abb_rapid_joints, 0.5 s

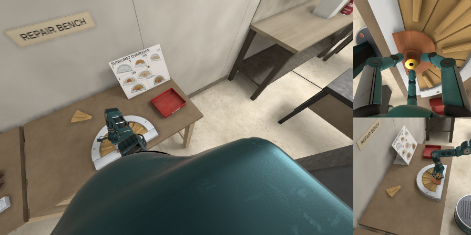R joints -2 35 46 30 -107 51, 512 66 911, 1 -1 -100, 69 -72 1, 46, tips 0 -31 152, 27 16 153, -27 16 153. Torso joints 842. Base. Head -37 61. Camera 83 -40 1719, 39 -30 -87, -60 -80 0
MoveAbsJ [-2.1,35.2,46.0,29.7,-107.2,50.6], vmax, fine, tool0;
g_MoveTo 45.7;
Set_thumb [0.0,-30.8,152.5];
Set_index [27.0,15.6,152.9];
Set_middle [-27.2,15.7,152.7];
Set_torso [841.7];
Set_base [0.0,0.0,0.0];
Set_head [-37.2,60.5];

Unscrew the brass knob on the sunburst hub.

MoveAbsJ [-0.4,18.1,75.0,36.4,-76.9,111.8], vmax, fine, tool0;
g_MoveTo 45.5;
Set_thumb [0.0,-30.3,152.6];
Set_index [27.2,15.9,153.1];
Set_middle [-27.0,15.9,152.7];
Set_base [-0.2,0.0,0.0];
